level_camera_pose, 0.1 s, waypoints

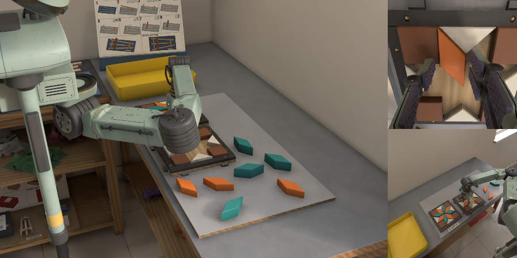R -55 817 1419, 0 100 -1, 93 0 37, 48. Base. Camera 886, -1 49 87, 100 1 0
R486704605500600499593500537048 B500500500

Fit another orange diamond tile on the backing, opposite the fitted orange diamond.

R487699601500600500593500537052 B499500500
